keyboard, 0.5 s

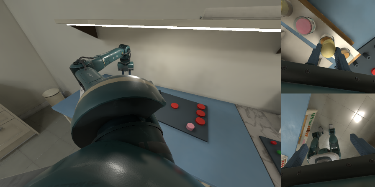R 321 169 -137, 0 100 0, 25 0 -97, 110. L -110 363 663, -3 99 10, 100 2 8, 35. Base. Head 75 39. Camera 572, 0 62 78, 100 0 0

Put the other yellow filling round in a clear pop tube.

L> a5 f20 s2 l1 x2
